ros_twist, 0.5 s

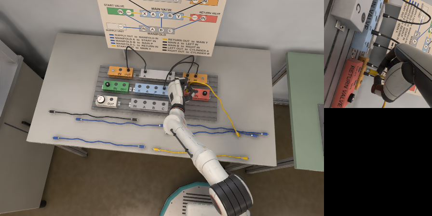R 758 215 108, 65 -65 -41, 71 71 0, 0, tips 25 53 154, 27 76 156, 9 64 89, -15 61 79, -32 59 72. Base. Camera 236 308 1230, 32 3 -95, 10 -100 0

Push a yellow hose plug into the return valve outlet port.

twist: {linear: {x: -0.001, y: 0.001, z: 0.070}, angular: {x: 0.00, y: 0.00, z: 0.00}}
gripper: {position: 0.000}
thumb: {thumb_x: 0.000, thumb_y: 0.000, thumb_z: 0.000}
index: {index_x: 0.000, index_y: 0.000, index_z: 0.000}
middle: {middle_x: 0.000, middle_y: 0.000, middle_z: 0.000}
ring: {ring_x: 0.000, ring_y: 0.000, ring_z: 0.000}
little: {little_x: 0.000, little_y: 0.000, little_z: 0.000}
cmd_vel: {linear: {x: 0.000, y: 0.000}, angular: {z: 0.000}}
